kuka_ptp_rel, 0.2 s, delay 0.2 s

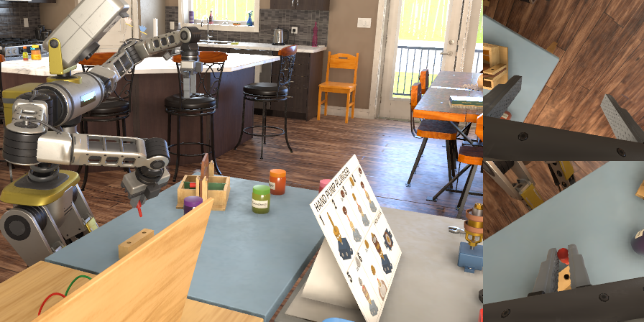R joints 85 71 -94 101 -55 88 -113, 341 -270 118, -38 49 -78, 68 72 13, 15. L joints -18 108 41 106 113 -105 28, 350 390 305, 0 0 -100, 0 100 0, 110. Torso joints 403. Base. Camera 744 -1573 629, -9 95 -28, 99 11 2

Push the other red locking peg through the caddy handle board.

R: PTP_REL {A1 0.06, A2 -4.73, A3 0.79, A4 7.34, A5 -8.44, A6 -7.54, A7 8.72}
R: GRIP(0.0)
